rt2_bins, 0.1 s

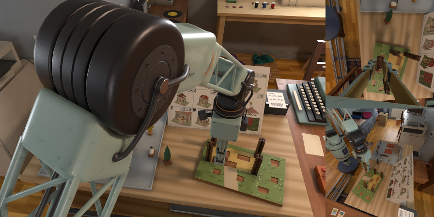R 782 -378 139, 5 -3 -100, 99 -15 5, 21. Base. Camera 185 -286 888, 73 13 -67, 16 -99 -2

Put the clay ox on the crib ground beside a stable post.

0 140 122 122 127 128 126 255 128 128 128
